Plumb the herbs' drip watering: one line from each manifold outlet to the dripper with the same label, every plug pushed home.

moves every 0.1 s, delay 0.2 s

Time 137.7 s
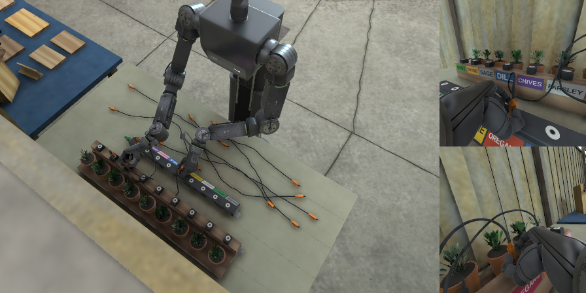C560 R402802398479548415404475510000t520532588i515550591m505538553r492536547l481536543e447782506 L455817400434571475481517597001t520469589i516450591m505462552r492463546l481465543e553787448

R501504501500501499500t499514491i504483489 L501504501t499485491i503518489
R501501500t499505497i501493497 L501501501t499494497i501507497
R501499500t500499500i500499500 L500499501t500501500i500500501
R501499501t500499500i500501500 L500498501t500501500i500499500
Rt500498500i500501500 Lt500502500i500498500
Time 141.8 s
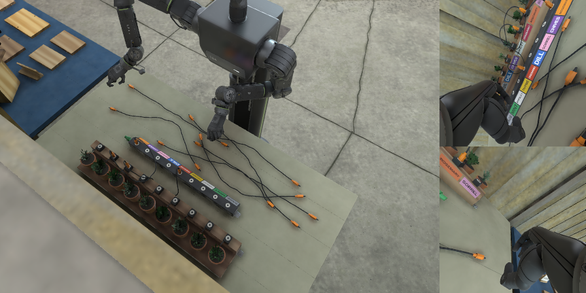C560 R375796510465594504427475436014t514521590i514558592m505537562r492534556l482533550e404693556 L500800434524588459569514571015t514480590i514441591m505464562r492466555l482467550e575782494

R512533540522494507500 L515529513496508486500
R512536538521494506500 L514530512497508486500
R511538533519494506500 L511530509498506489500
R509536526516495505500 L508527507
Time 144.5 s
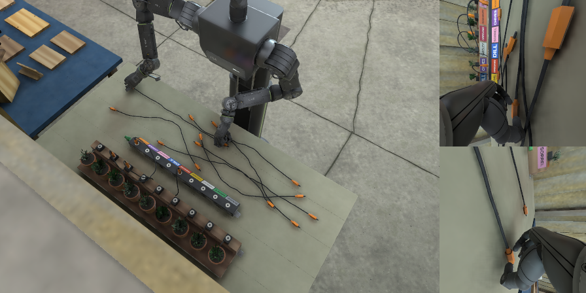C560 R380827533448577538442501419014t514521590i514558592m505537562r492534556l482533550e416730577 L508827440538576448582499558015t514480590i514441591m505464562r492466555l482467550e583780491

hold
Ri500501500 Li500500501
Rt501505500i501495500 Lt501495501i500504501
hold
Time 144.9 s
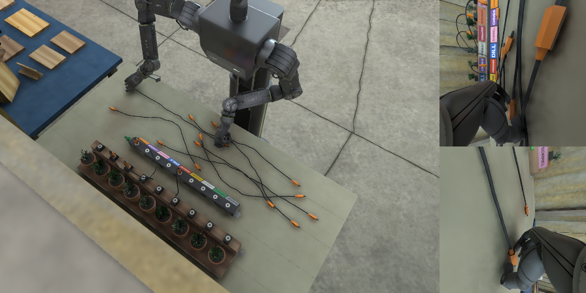C560 R380828533448577537442500419014t514521590i514558591m505537562r492534556l482533550e417731578 L508828440538577448582499558015t514480590i514441591m505464562r492466555l482467550e583780491

Lt501496500
Ri500495500 Li500505500
Lt501498500i501505500
Ri501495500
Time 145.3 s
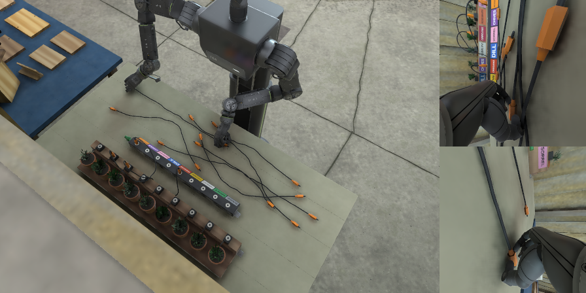C560 R380827533448577537442500419009t514525590i514556591m505537562r492534556l482533550e417731578 L508828440537577448582499558010t514476590i514443591m505464562r492466555l482467550e583780491

Rt500502500 Lt501498500i501505500
Ri501495500 Lt501498500
Rt500503500 L501503500500500500500t501498500i501504501
Ri500495500 Lt501497500i501504501
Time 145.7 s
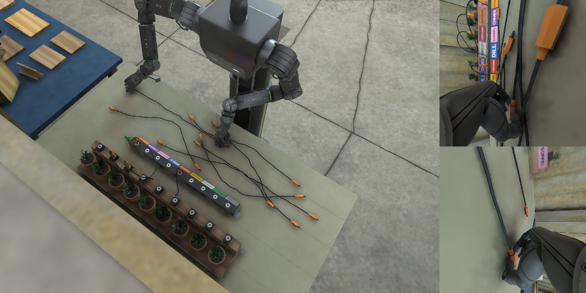C560 R380827533448577537442500419006t514526590i515554591m505537562r492534556l482533550e417731578 L508828440537577448582499558007t514474590i515447591m505464562r492466555l482467550e583781491

Lt501499499i500502499
Rt500499500i500498500 Lt501493497i501507497m500500498r500500498l501500499
Rt501504497i501494497m500500499r500500498l500500498 Lt502488494i502512494m500500497l501500498
Rt501509495i502489494m500500497 Lt502488494i502513494r500500497
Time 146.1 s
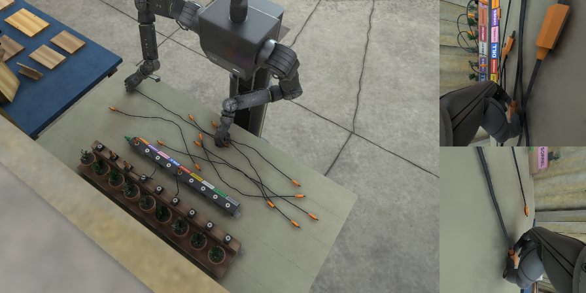C560 R380827532448577537442500419005t514527590i515553592m505537562r492534556l482533550e417731578 L508828440537577448582500558005t514473590i515448591m505464562r492466555l482467550e583781491

Rt502511494i503488494r500500497l501500498 Lt503488494m500500497l501500498
Rt502511495m500500497l501500498 Li502510496m500500497r500500498l500500498
R502499500i502489496m500500497r500500498 L501500500r500500498
R504495498r500500498l500500498 L500496500t503488494m500500497r500500498l500500498
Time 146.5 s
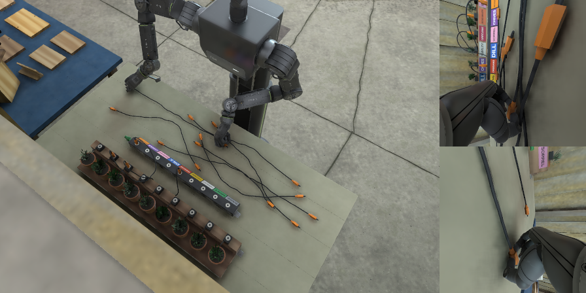C560 R380827533448577537442500419002t515529589i517550590m506537559r492533553l483533548e417731578 L508828440537577448582500558002t513472590i515450589m505464558r492466552l483467547e583781491

R505488494m500500497r500500498l500500498 L499488498
R507478487 L497479495t502487494i501511495m500500498r500500498l500499498
R510469477498501499500t501508497i499492497m500500498r500500498l500500498 L497471488500498503500t502491496i501508497m500499498r500500498e497502497
R513464467494503497500t500504498i498496498m500500498r500500498 L496465479501496507500t501494498i500505499l500499498
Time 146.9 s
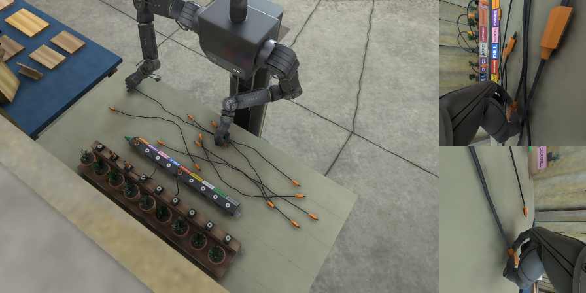C560 R381824531448577537442500419002t515529589i517550591m506537555r492533551l482533546e415727576 L507825440537577448582499558002t514472590i515451590m505464555r492467550l482467545e583781491

R513462460489505495500t500505498i499495498r500500498l500501498 L497463472502492513500t501494497i501505499r500499498
R513464457486506493500t501507497i501494497m500501498r500501498 L497465468503490517500m500499499l500499499
R512468458484507491500t501509496i501492497 L498468467504488519500i501505498
R511472459483508491500t501507496i501494497l500501499 L499472468504488520500
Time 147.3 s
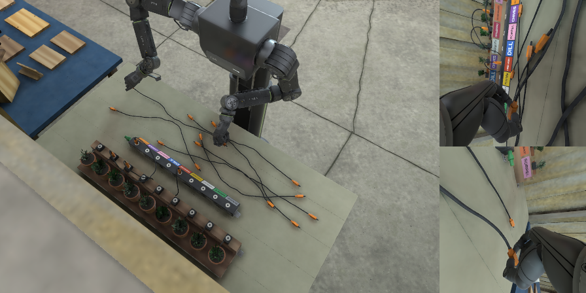C560 R385812519453583531438495422002t515528590i515550591m506537553r492533549l482533544e408718570 L505813432531582452577508564003t514473591i515451591m505462553r492466548l482466543e582782489

R511474460482508491500t501506497i501495498r499501499 L499474468503488520500r499499500
R511476461482508491500 L500476469503488520500
R510477462482508491500t500507497i501494497l500501500 L501477469503488520500
R510479463482508491500t500508496i501492496r500501500 L501478469503488520500
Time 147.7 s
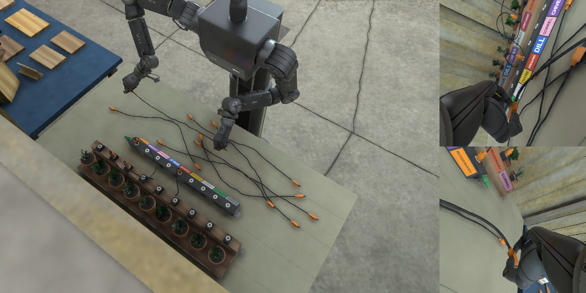C560 R389803504465592517430487430003t516529590i515550591m506538553r491535547l482534543e407714567 L504804421518590460563521574004t514473591i515451591m505462553r491465547l482465543e579783487

R510480463482507491500t501510495i502491495 L501479468503488520500e490505489
R510480463482507492500t501511494i502490495r500501500 L501480469504488520500r500499499e494506480
R510481462482507492500t501512493i502489494 L501481469504488520500e497506475
R510481462482508492500 L501481469504488520500e496506475
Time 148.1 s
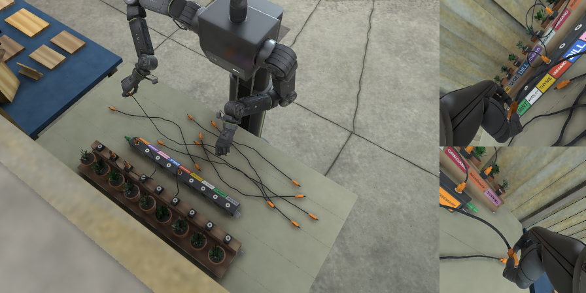C560 R392797491476597500422481440002t515529590i516550591m506538553r492535547l482535543e410722571 L503797410501594466546530583004t514473591i515451591m505462553r491465547l482465543e575785483

R510482461482508491500t501513494i502488494 L501482468503488520500e498505473
R511482462482508491500 L502482468503487520500e498504473
R511482461482507491500 L502482467503487520500e501503468
R511482460482507492500 L502482466504488521500e503501464
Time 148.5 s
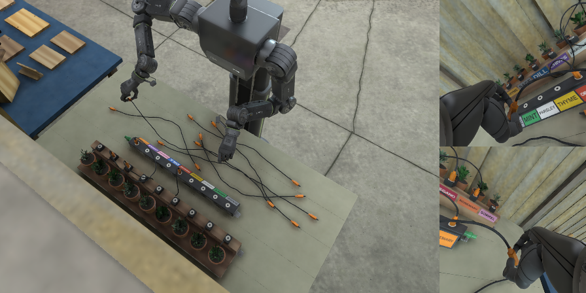C560 R396791478486597482415478452002t515529590i517550591m506538553r491536547l482535543e415739571 L503791400483594469526535590004t514473591i515451591m505462553r491464547l482465543e574787474

R511481458482507492500 L501481465504488521500e501501465
R512481457482508491500 L502481464504488520500e493501473
R512482458483507492500 L502482465503488519500e486502481
R511484462485506493500 L501484468503490517500e487501483
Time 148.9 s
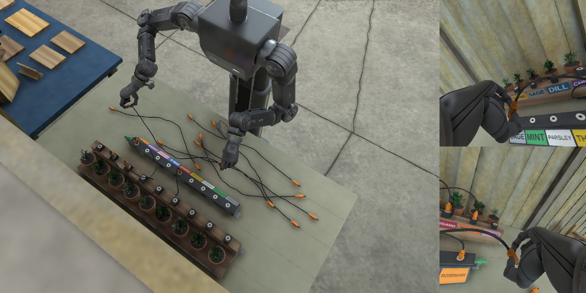C560 R399784463493593463409479464001t514530590i518550592m506538553r491536547l482535543e419754563 L502784388466589470504534594004t514473591i515451591m505462553r491464547l482465543e574788462

R509486468488505494500 L501486474502492514500i501506497e493500482
R508488475491504496500 L501489480501494510500i501505498e498498482
R505492483494503497500t502511494i499489494 L502492487500496506500e500498486
Rt502507497i498493497r500501499 L501496493e500499492
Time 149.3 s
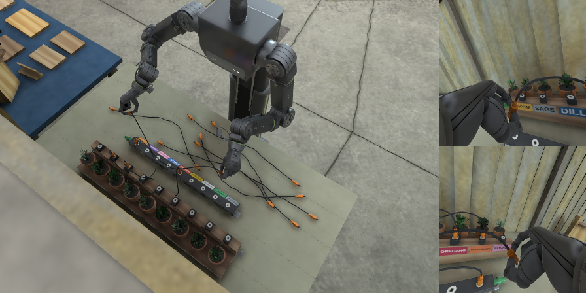C560 R402780451497587450405481474001t514530590i518550592m506538553r491536547l482535543e422764553 L502779378454583468488530595004t514473591i516451591m505462553r491464547l482465543e571788456

R502498497t502505497i499494497 L501498498
Ri501495498
Rt501506497
hold
